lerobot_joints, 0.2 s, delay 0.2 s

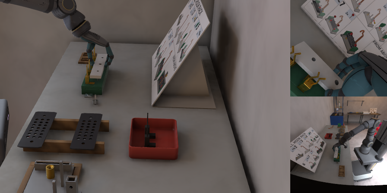R joints -13 0 2 110 -30 40 48, 492 73 64, 1 -2 -100, 97 -26 1, 30, tips 12 17 104, 20 60 106, 5 60 105. Torso joints 394. Base. Camera 320 -1296 602, 21 88 -43, 97 -22 3
{"j1.pos": -13.4, "j2.pos": -0.1, "j3.pos": 2.2, "j4.pos": 110.4, "j5.pos": -29.8, "j6.pos": 40.2, "j7.pos": 48.2, "grip.pos": 38, "thumb_x.pos": 12.3, "thumb_y.pos": 16.7, "thumb_z.pos": 104.1, "index_x.pos": 19.9, "index_y.pos": 59.5, "index_z.pos": 105.7, "middle_x.pos": 4.9, "middle_y.pos": 59.8, "middle_z.pos": 105.3, "t1.pos": 394.1, "forward.pos": 0.0, "left.pos": 0.0, "turn_left.pos": 0.0}

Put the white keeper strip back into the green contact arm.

{"j1.pos": -13.4, "j2.pos": 0.5, "j3.pos": 2.2, "j4.pos": 112.1, "j5.pos": -31.4, "j6.pos": 38.2, "j7.pos": 50.2, "grip.pos": 19, "thumb_x.pos": 13.8, "thumb_y.pos": 30.4, "thumb_z.pos": 101.6, "index_x.pos": 19.5, "index_y.pos": 53.1, "index_z.pos": 104.1, "middle_x.pos": 4.7, "middle_y.pos": 53.9, "middle_z.pos": 103.5, "t1.pos": 394.1, "forward.pos": 0.0, "left.pos": 0.1, "turn_left.pos": 0.0}
